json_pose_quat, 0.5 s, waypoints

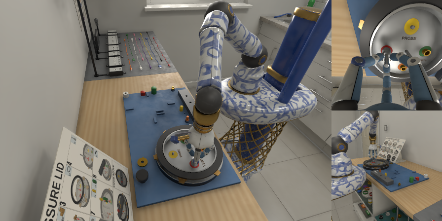R 453 338 85, -1 0 -100, -49 -87 1, 18, tips 0 -17 146, 15 8 146, -15 9 146. Base. Camera 675 701 639, -20 -74 -64, -97 25 3
{"arm": {"position": [0.453, 0.338, 0.085], "rotation": [0.003, 0.968, -0.252, -0.003], "gripper": 0.018, "thumb": [0.000, -0.017, 0.146], "index": [0.015, 0.008, 0.146], "middle": [-0.015, 0.009, 0.146]}, "base": [0.000, 0.000, 0.000]}

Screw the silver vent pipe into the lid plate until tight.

{"arm": {"position": [0.456, 0.338, 0.087], "rotation": [-0.002, 0.981, -0.195, -0.001], "thumb": [0.000, -0.016, 0.147], "index": [0.014, 0.009, 0.146], "middle": [-0.015, 0.008, 0.146]}}
